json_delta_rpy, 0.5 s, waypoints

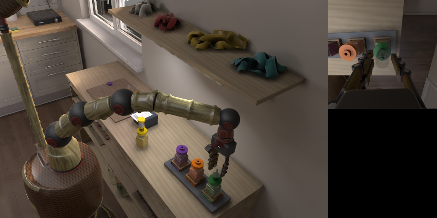R 504 -615 209, 0 0 -100, -1 -100 0, 45. Base. Camera -174 -1080 1112, 50 63 -60, 79 -61 2

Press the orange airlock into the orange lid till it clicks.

{"arm": {"position": {"x": 0.5, "y": 4.1, "z": 32.7}, "rotation": {"roll": 0.1, "pitch": 0.0, "yaw": 0.0}, "grip": 0.38}, "base": {"forward": 0.1, "left": -0.1, "turn_left": 0.0}}
